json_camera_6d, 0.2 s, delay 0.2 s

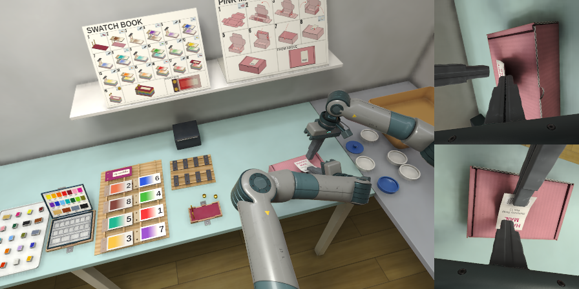R 372 45 1086, -13 71 70, -95 13 -30, 0. L 369 100 1061, -19 -15 97, 24 95 19, 0. Base. Camera 1763, -7 -66 -75
{"right": {"position": [0.372, 0.045, 1.086], "rotation": [0.297, 0.697, -0.653, -0.947, 0.125, -0.297], "gripper": 0.000}, "left": {"position": [0.369, 0.100, 1.061], "rotation": [0.953, -0.269, 0.143, 0.240, 0.952, 0.189], "gripper": 0.000}, "base": [0.000, 0.000, 0.000]}

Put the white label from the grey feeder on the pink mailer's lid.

{"right": {"position": [0.357, 0.079, 1.117], "rotation": [0.297, 0.701, -0.648, -0.946, 0.125, -0.298], "gripper": 0.000}, "left": {"position": [0.372, 0.115, 1.068], "rotation": [0.953, -0.268, 0.144, 0.240, 0.952, 0.189], "gripper": 0.014}, "base": [0.000, 0.000, 0.000]}
